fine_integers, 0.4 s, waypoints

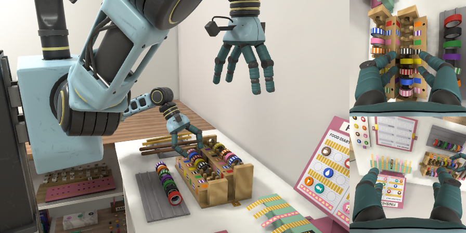R 392 -267 416, 0 0 -100, 0 100 0, 112, tips 19 -66 131, 19 66 131, -19 66 131, -19 -66 131. L 450 38 124, 23 -57 -79, -90 18 -39, 43, tips 19 30 131, 19 -30 131, -19 -30 131, -19 30 131. Base. Camera -15 -735 532, 44 85 -30, 88 -47 -3
39249,-26692,41616,-18,-31404,-34,11170,1858,-6584,13116,1857,6569,13121,-1857,6569,13121,-1857,-6569,13122,44975,3830,12393,16719,-22795,9402,4328,1856,2973,13130,1857,-2975,13123,-1857,-3015,13088,-1857,3024,13098,0,0,0

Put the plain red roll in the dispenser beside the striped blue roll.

39230,-26763,41611,-19,-31420,-29,11170,1858,-6583,13116,1857,6567,13123,-1857,6567,13123,-1857,-6567,13123,33150,-6392,9924,14845,-18981,7031,4690,1856,3173,13130,1857,-3093,13126,-1857,-3215,13088,-1857,3224,13098,1,-1,0
